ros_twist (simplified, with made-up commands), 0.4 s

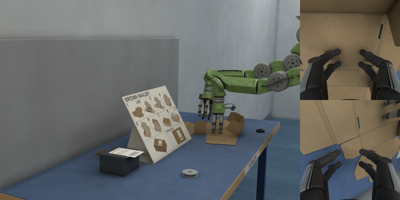R 627 -190 883, 11 42 -90, 24 87 43, 47, tips 18 -31 147, 18 31 146, -18 31 146, -18 -31 147. L 543 27 857, 1 0 -100, 2 100 0, 46, tips 19 31 146, 18 -31 146, -18 -32 147, -18 31 146. Base. Camera 498 2014 1350, 20 -96 -17, -98 -21 0

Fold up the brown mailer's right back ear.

right_twist: {linear: {x: 0.004, y: 0.000, z: -0.006}, angular: {x: 0.00, y: 0.01, z: -0.01}}
right_gripper: {position: 0.047}
right_thumb: {thumb_x: 0.000, thumb_y: 0.000, thumb_z: 0.000}
right_index: {index_x: 0.000, index_y: 0.000, index_z: 0.000}
right_middle: {middle_x: 0.000, middle_y: 0.000, middle_z: 0.000}
right_ring: {ring_x: 0.000, ring_y: 0.000, ring_z: 0.000}
left_twist: {linear: {x: -0.001, y: 0.000, z: 0.001}, angular: {x: 0.00, y: 0.00, z: 0.00}}
left_gripper: {position: 0.051}
left_thumb: {thumb_x: 0.000, thumb_y: 0.000, thumb_z: 0.000}
left_index: {index_x: 0.000, index_y: -0.002, index_z: -0.001}
left_middle: {middle_x: 0.000, middle_y: 0.000, middle_z: 0.000}
left_ring: {ring_x: 0.000, ring_y: 0.000, ring_z: 0.000}
cmd_vel: {linear: {x: 0.000, y: 0.000}, angular: {z: 0.000}}
